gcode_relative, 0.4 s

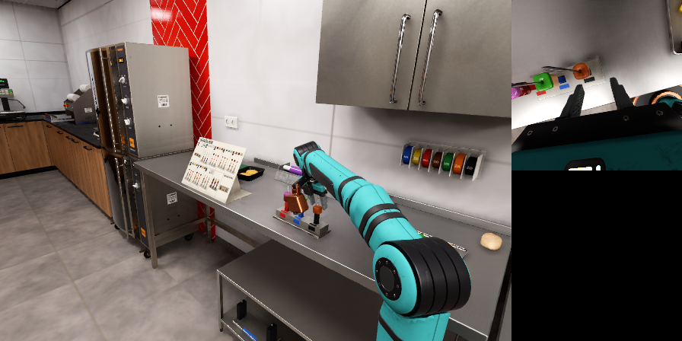R 356 524 148, 37 5 -93, 12 -99 0, 48. Base. Camera -396 -180 602, 52 80 -31, 84 -55 1

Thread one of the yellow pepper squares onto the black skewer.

G91 G1 X60.0 Y-91.0 Z-17.6 A0.0 B0.1 C-14.9 S48.0
